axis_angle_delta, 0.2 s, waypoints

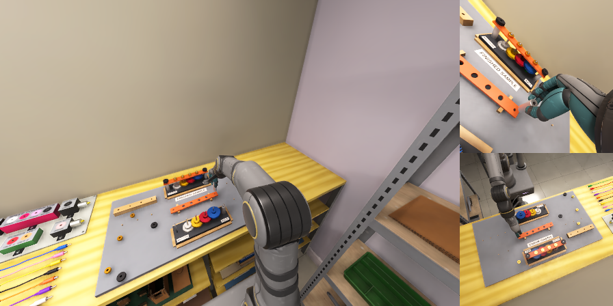R 525 -33 103, 1 0 -100, 100 2 1, 10, tips 13 27 104, 20 49 105, 5 50 105. Base. Camera 20 121 624, 76 -35 -55, -42 -91 0

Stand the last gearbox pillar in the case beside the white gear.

position: -2.9 5.7 2.0; rotation: 0.45 0.85 0.26 0.5; gripper: 0.0; thumb: 0.0 0.5 -0.1; index: -0.1 -0.3 -0.1; middle: 0.0 -0.2 0.0
